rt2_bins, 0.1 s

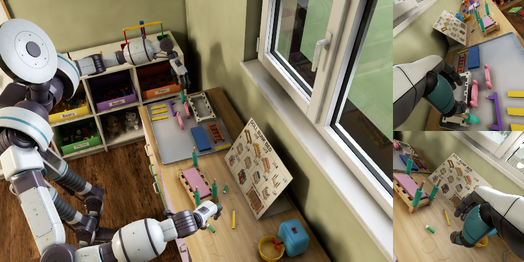R 779 -301 209, 11 14 -98, 61 77 18, 40, tips 22 27 153, 34 88 154, 9 88 154. L 570 633 190, 1 -1 -100, -72 69 -2, 42, tips 21 -27 153, 34 -89 155, 9 -89 155. Base. Camera 843 -1106 1564, -8 70 -71, 100 6 -5

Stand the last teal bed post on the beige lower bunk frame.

0 128 128 128 128 128 128 169 128 128 128 128 128 128 128 128 128 126 136 123 128 128 128 164 128 128 128 128 128 128 128 128 128 128 128 128
